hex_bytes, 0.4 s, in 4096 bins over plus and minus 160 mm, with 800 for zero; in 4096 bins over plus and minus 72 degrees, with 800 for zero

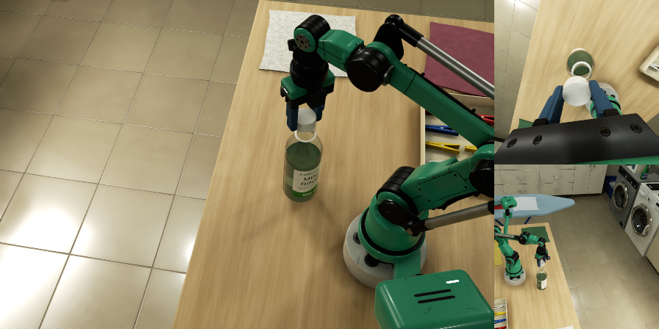R 80 700 601, 0 100 0, 89 0 45, 36. Camera 1756, -2 81 59, 100 2 0

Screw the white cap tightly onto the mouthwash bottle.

8468698B480C7F97A0A7A
